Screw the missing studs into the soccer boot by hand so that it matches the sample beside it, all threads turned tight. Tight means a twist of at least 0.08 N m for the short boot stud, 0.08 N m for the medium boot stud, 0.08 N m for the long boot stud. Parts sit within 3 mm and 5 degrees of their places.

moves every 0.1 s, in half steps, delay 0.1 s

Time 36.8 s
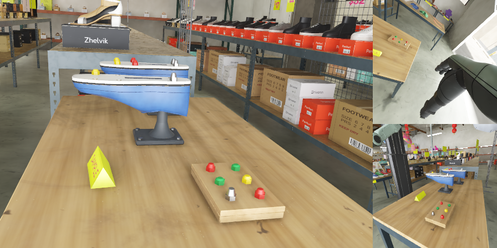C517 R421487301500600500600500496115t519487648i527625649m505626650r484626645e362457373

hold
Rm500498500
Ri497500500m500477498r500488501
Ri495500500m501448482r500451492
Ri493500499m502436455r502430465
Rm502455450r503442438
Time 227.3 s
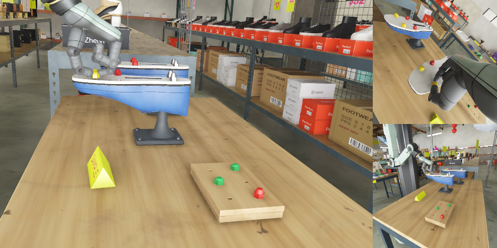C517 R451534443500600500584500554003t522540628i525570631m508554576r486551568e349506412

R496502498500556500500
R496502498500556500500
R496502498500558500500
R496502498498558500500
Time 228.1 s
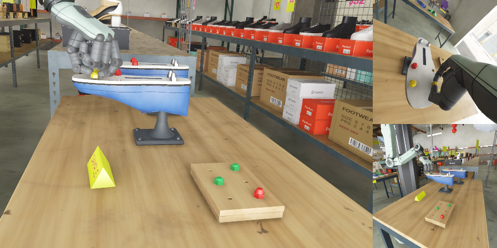C517 R451534443501600500595500468003t522540628i526570631m508554576r486551568e351506405

R494502500498566502500
R496502500498536502500
hold
hold
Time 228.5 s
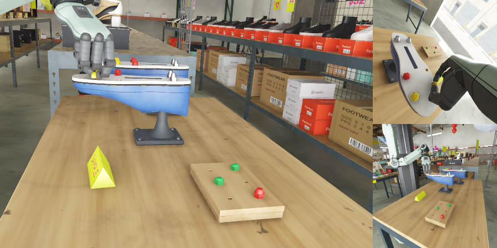C517 R450534443500600500572500431003t522540628i526570631m508554576r486551568e361507411

R496500500t502508497i501490495
Rt500503499i500496498
R498500500500496500500t499500500i500500499
Rt499499500i500501500
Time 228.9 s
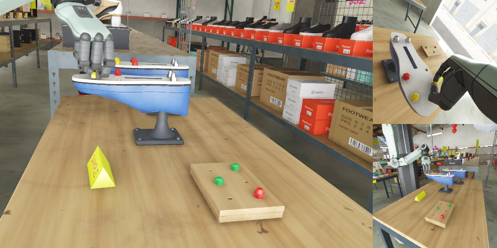C517 R450534443500600500572500431003t522540628i525570631m508554576r486551568e362507411

R498500500500496500500
R498500500500492500500t500498500i500501500
R500500500500464500500t500497500i500502500
R502500500500436500500t500495500i499506499m500499503r500499502
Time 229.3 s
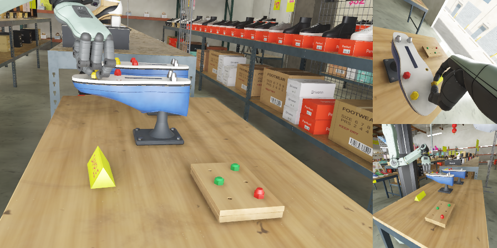C517 R450534443500600500575500434005t521539628i525572632m508554576r486551568e361507410

R500498498502428500500t501497500i499506499m500499507r500499506
R500498498502432500500t501499500i499504499m500500507r500497508
R504498500502436498500i499500500m500500507r500498508
R504498502502440498500m500500507r500499506
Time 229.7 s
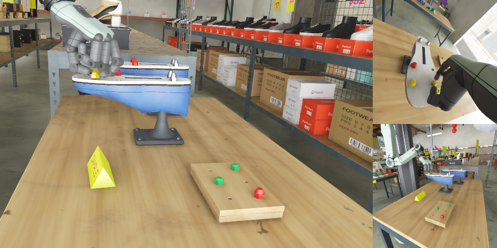C517 R450534442499600500598501478011t522535628i524578631m508553582r486549573e350506405

R502498502500442498500
R502498500500444498500m500500503
R502498500502444500500
R502498502502442500500m500500501
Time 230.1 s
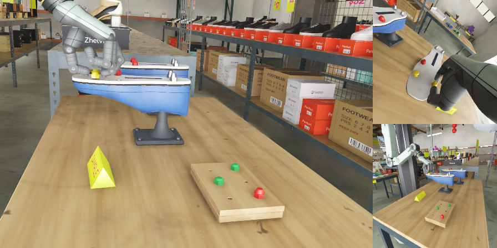C517 R451534443500600499597500523010t522535628i524577631m508553588r486548579e345505408

R504498502500442500500
R502500500500438500500
R502500500502434500500
R502500502502428500500
